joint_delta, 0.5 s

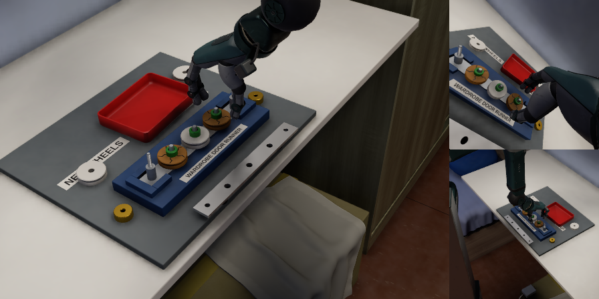R joints 66 72 109 -39 0, 269 -442 81, 1 -3 -100, 40 -92 3, 54, tips 15 13 124, 24 81 125, 7 81 125. Torso joints 937. Base. Camera 600 249 639, -34 -68 -65, -88 47 -3

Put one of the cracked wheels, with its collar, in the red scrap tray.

R505518477503496501t500500500i500499500m500500500 B500500500
